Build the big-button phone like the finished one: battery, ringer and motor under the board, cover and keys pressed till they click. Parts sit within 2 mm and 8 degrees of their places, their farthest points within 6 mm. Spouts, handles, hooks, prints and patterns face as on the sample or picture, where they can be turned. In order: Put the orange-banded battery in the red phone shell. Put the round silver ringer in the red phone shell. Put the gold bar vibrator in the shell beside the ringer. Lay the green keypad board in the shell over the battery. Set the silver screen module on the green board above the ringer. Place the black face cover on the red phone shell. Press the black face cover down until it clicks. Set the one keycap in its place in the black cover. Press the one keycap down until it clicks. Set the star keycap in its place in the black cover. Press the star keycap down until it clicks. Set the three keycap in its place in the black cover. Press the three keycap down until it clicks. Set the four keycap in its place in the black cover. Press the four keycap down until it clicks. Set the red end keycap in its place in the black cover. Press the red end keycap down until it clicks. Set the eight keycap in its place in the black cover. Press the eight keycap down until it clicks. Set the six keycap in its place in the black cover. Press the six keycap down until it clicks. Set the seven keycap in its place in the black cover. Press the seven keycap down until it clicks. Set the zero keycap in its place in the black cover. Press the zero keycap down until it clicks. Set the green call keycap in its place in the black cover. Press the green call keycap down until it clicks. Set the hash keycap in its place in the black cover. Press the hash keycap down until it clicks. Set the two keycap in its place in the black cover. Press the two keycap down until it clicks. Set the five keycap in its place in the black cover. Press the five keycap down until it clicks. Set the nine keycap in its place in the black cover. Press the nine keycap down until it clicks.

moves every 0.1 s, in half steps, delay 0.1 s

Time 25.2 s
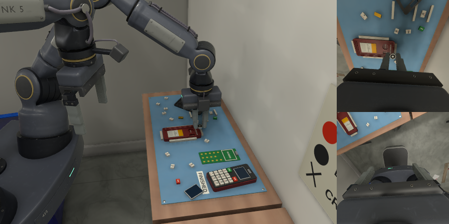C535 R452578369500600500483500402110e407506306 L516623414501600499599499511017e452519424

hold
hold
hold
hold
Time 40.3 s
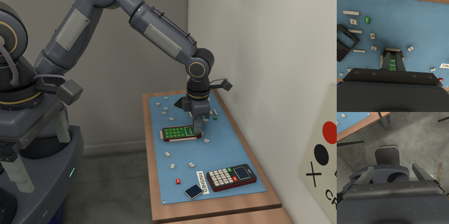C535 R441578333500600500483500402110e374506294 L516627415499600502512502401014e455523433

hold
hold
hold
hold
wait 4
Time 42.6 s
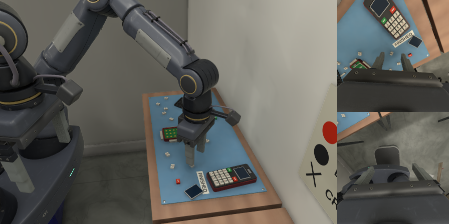C535 R441578333500600500483500402110e374506294 L511619372500600500439500421047e458525421

L488524411500548500500
L492528445500530500500
L496518476498514500500
L496506494
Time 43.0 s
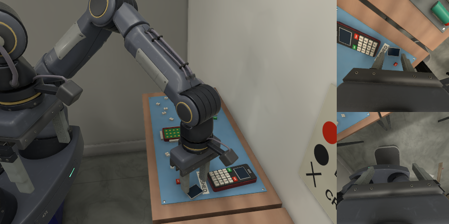C535 R441578333500600500483500402110e374506294 L509624356500600501418500443047e463531410

hold
hold
hold
L500512502
L500524502
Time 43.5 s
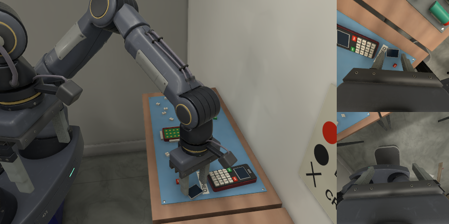C535 R441578333500600500483500402110e374506294 L509624356500600500417500444047e463531410

L500526502
L498516500
L498508500
hold
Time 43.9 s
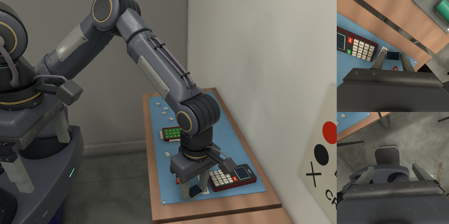C535 R441578333500600500483500402110e374506294 L509629356500600500418500443047e465533409

hold
L498498502500502500485
hold
hold
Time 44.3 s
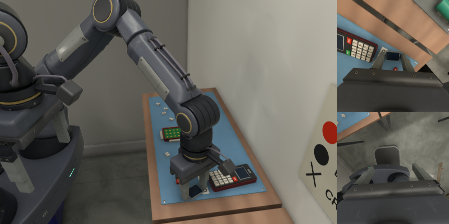C535 R441578333500600500483500402110e374506294 L509629356500600500417500444047e465534409

hold
hold
hold
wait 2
L498474500500500498490
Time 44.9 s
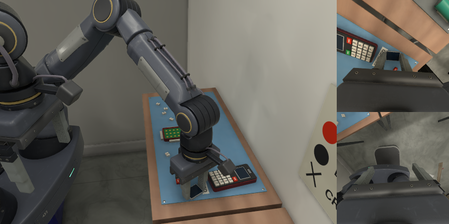C535 R441578333500600500483500402110e374506294 L509629356500600500417500444039e465534409

L498450504500498498500
L499450518500490500500
L501468540500480502500
L503480572500462500500
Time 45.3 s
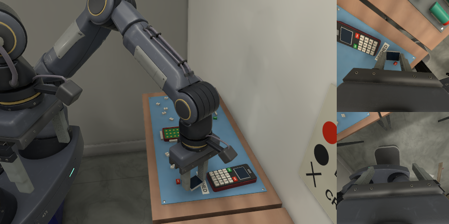C535 R441578333500600500483500402110e374506294 L509622358500600500420500440039e462530411

L503482600500448500500
L501484618500438500500
L503488625500434502500
L505496627500432500500
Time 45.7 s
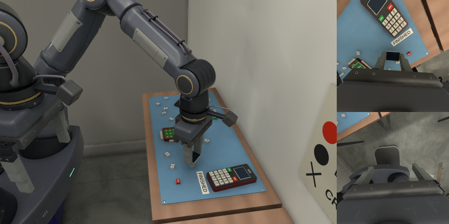C535 R441578333500600500483500402110e374506294 L510618378500600500447500415039e457524421

L505504629502432500500
L503510623502436500500
L503516617500438500500
L502524586500454500500
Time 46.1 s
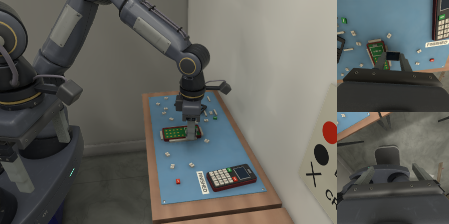C535 R441578333500600500483500402110e374506294 L511620404500600500493500400039e451519432

L500530556500470500500
L500520526
L499506508
hold
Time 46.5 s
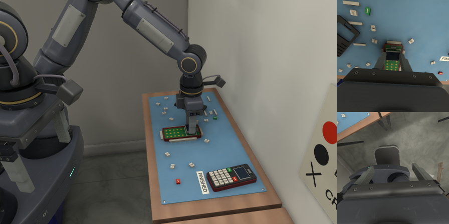C535 R441578333500600500483500402110e374506294 L511625415500600500512500401039e451520436

hold
L498498500500500500500
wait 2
L498506500
L498512500
L498512500
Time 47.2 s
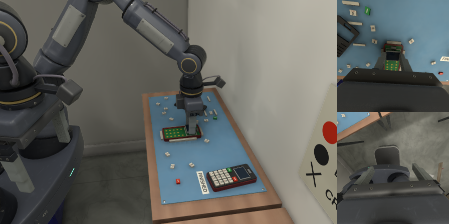C535 R441578333500600500483500402110e374506294 L511625415500600500511500401039e451520435

L500508500500498500510
L498504500500498500505
hold
hold
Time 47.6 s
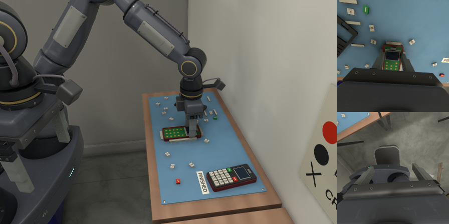C535 R441578333500600500483500402110e374506294 L511627414500600500512500401048e452521435

hold
hold
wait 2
L498484500
L500468504500502500517
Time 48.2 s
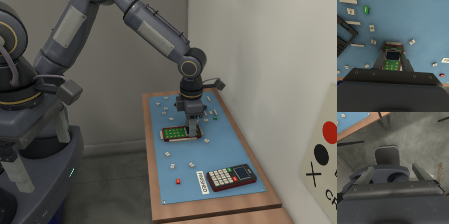C535 R441578333500600500483500402110e374506294 L511627414500600500512500401044e452521435

L500462524504516498500
L500470552508532499500
L504480587510550499500
L506486611512564497500
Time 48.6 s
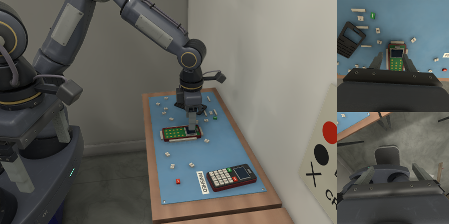C535 R441578333500600500483500402110e374506294 L512621419500600503501503400061e449519437

L507496625515572493500
L505508619515572493500
L503522598513560493500
L503528572508544495500
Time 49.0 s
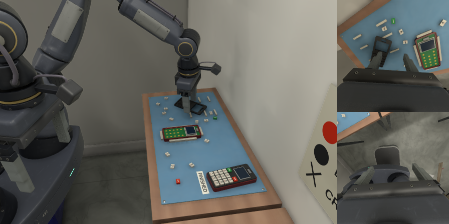C535 R441578333500600500483500402110e374506294 L513620440506599509461511408061e445518447

L501520536504524496500
hold
hold
hold
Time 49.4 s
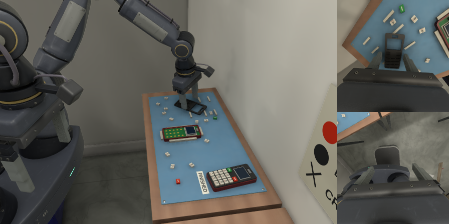C535 R441578333500600500483500402110e374506294 L514625453512599512438517423061e444520451

hold
hold
hold
L498498498
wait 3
L498506500
L500514502
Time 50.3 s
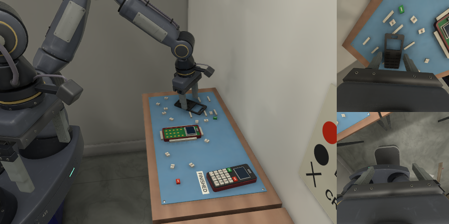C535 R441578333500600500483500402110e374506294 L514624453512599512439517423061e444520451

L500518502
L500514502
L498508500
hold
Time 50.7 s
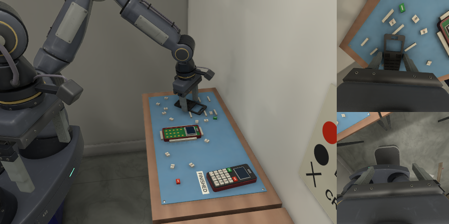C535 R441578333500600500483500402110e374506294 L514628453512599512439517423061e446521451

hold
L498500500500500500485
hold
hold
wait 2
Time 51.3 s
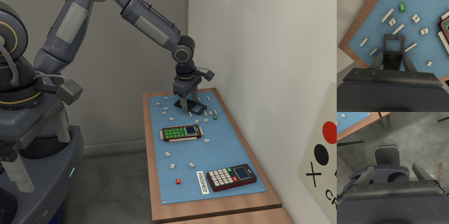C535 R441578333500600500483500402110e374506294 L514628453512599512439517423053e446521451

hold
hold
L498498500500500498490
hold
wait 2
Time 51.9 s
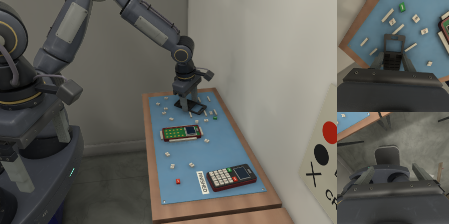C535 R441578333500600500483500402110e374506294 L514628453513598512439517423053e446521451

L498470500
L498446496500498500500
L494442473498486502500e478484496
L484464447496470506500
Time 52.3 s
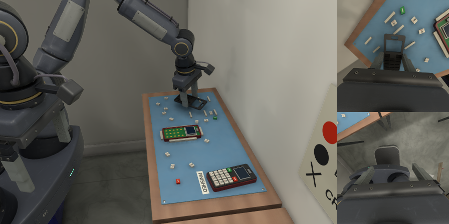C535 R441578333500600500483500402110e374506294 L514621452512598512440517422052e443519451

L476478412491450507500
L468486387487436507500
L463496373485426507500
L465508379484428505500
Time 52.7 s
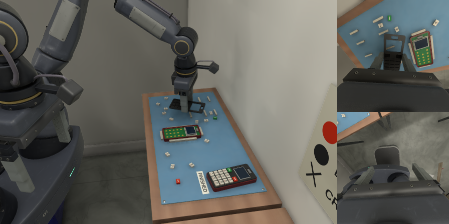C535 R441578333500600500483500402110e374506294 L509617433504600508472509404052e443517445

L471530402486440503500
L479544430490458501500
L487534461494476500500
hold
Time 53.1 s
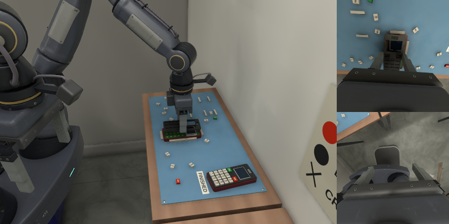C535 R441578333500600500483500402110e374506294 L504624415500600501510501401052e446517438

hold
hold
hold
hold
L500504496
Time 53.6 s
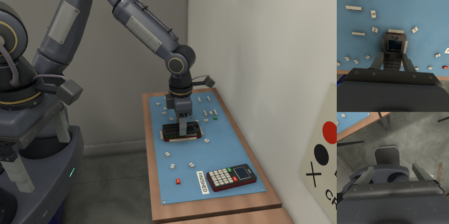C535 R441578333500600500483500402110e374506294 L504624414501600500512500401052e447517437

L500510494500500502500
L500512494
L498508498500500500510
L498502500500500500504
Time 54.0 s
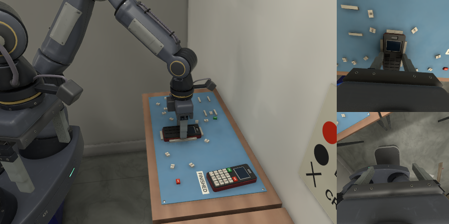C535 R441578333500600500483500402110e374506294 L504626413499600500512500401053e448518437

L498500500500500500500
hold
hold
hold
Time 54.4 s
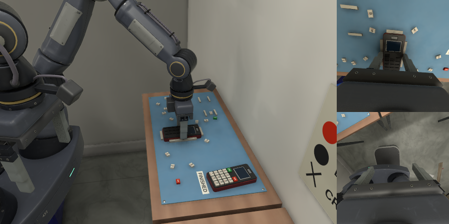C535 R441578333500600500483500402110e374506294 L504627413500600500512500401056e448518437

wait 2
L498492500
L498486500500500498460
L498488500500500498460
L498494500500500500460
hold
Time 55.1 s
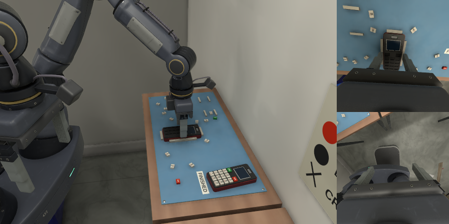C535 R441578333500600500483500402110e374506294 L504625413500600500512500401056e447517437

L500500500500500500460
L498500500500500500473
hold
hold
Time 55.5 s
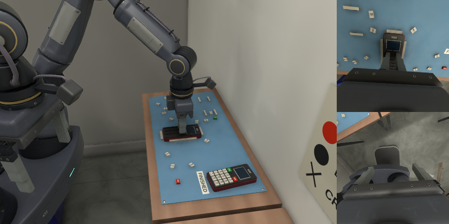C535 R441578333500600500483500402110e374506294 L504625413500600500512500401016e447517437

hold
hold
L498500500
L498508500
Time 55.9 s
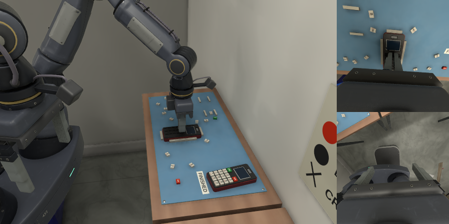C535 R441578333500600500483500402110e374506294 L504625413500600500512500401004e447517437

L498516502
L498524502
L498530502
L498532502
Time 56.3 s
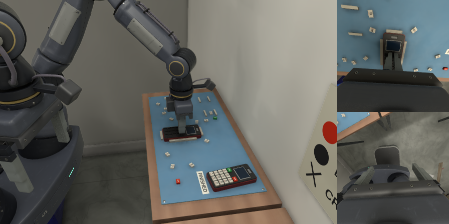C535 R440578333500600500483500402110e374506294 L504626413500600500512500401004e448518437

hold
hold
hold
L498502502
L494476494500496500517
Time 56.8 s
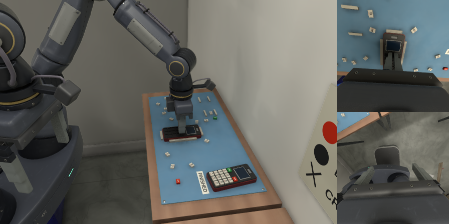C535 R440578333500600500483500402110e374506294 L504626413500600500512500401004e449518437

L477460454500476498500
L452462410500456498500
L440494385500446500500
L444522392500446500500
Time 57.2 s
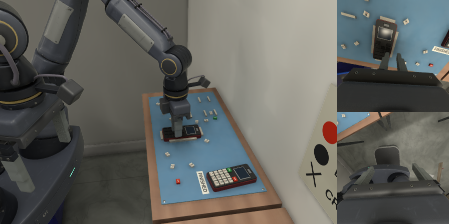C535 R441578333500600500483500402110e374506294 L498620401500600500532500405021e444515433

L465524433500464500500
hold
L498500500
hold
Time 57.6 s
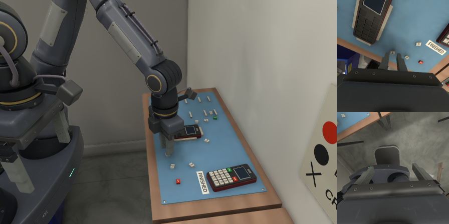C535 R441578333500600500483500402110e374506294 L492624389500600501551500414021e444514423

hold
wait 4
L500512502
L500522502500502500500
L500524502
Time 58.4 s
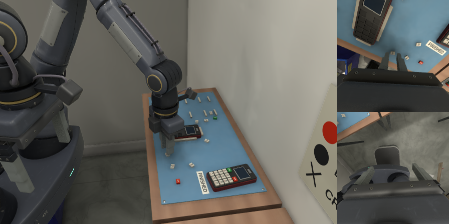C535 R441578333500600500483500402110e374506294 L493624389500600500551500414021e445514423

L500516500
L498510500
hold
hold
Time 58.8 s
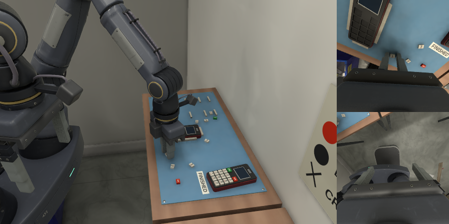C535 R441578333500600500483500402110e374506294 L493629390500600500550500413021e447516422

L498498502500500500487
hold
hold
hold
hold
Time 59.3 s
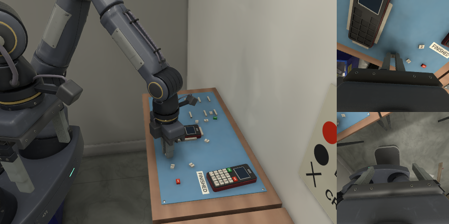C535 R441578333500600500483500402110e374506294 L493629390500600500550500413013e447516422

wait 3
L498474500
L501452508500504500500
L514450553500522500500
L529466602500542500500
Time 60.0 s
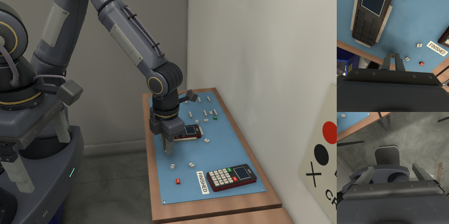C535 R441578333500600500483500402110e374506294 L493624390500600500549500413013e445514424

L538494633500554500500
L537516629500554500500
L522518582500536500500
hold
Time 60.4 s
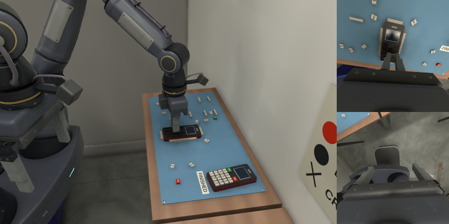C535 R441578333500600500483500402110e374506294 L500622413500600500518500402013e443515437

hold
hold
hold
hold
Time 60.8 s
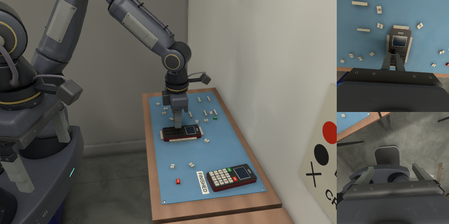C535 R441578333500600500483500402110e374506294 L501623417500600500512500401013e444515439

L498504500
L498510500
L498512502
L498510502500500500510
L496506500500500500505
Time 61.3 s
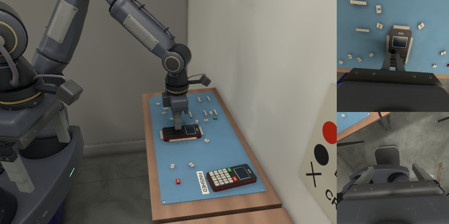C535 R441578333500600500483500402110e374506294 L501625417500600500512500401013e445516439

hold
hold
hold
hold
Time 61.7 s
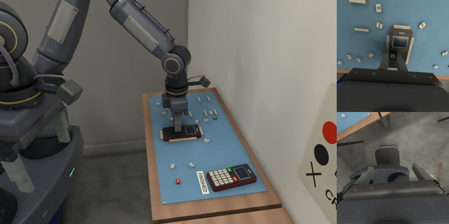C535 R441578333500600500483500402110e374506294 L501626417500600500512500401022e445516438

hold
hold
L500492500
L498488498
L499490486496500500500
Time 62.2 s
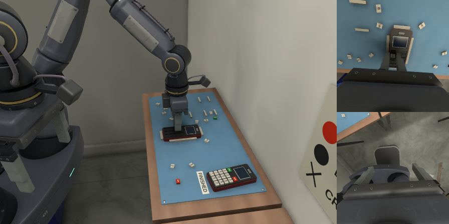C535 R441578333500600500483500402110e374506294 L501625417500600500512500401018e445516438

L500498478494500500500
L499508482494500500500
L499516492
L498522498
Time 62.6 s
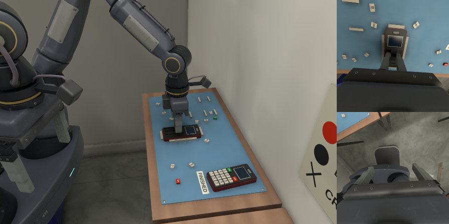C535 R441578333500600500483500402110e374506294 L501625414500600497512497401018e445516438

L498532500
L498534500
hold
hold
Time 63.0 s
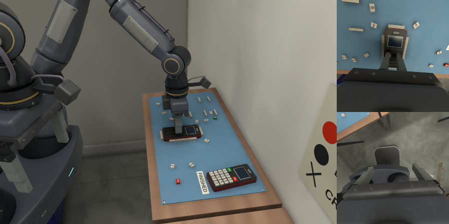C535 R440578333500600500483500402110e374506294 L501625414501600498512497401018e446516438

L496506500
L496482506498492502503
L489468537498458500500
L480468575502422500500
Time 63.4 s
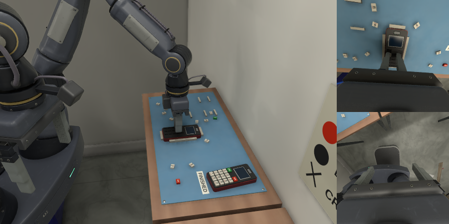C535 R441579333500600500483500402110e374506294 L501623415500600497517498401018e445516438

L473496594504402500500
L475520590504402502500
L486522559502438502500
L494510526500474500500
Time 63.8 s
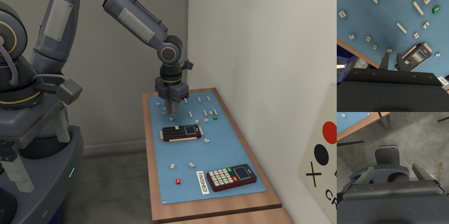C535 R441578333500600500483500402110e374506294 L497624433500600500573500432021e439513441

L498500502
hold
hold
hold
hold
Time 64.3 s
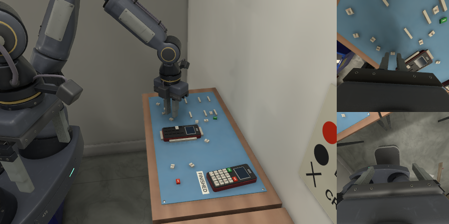C535 R441578333500600500483500402110e374506294 L496624434500600500576500435021e439513441

L498510500e510506505
L498522500e516510505
L498524500
L498518498
hold
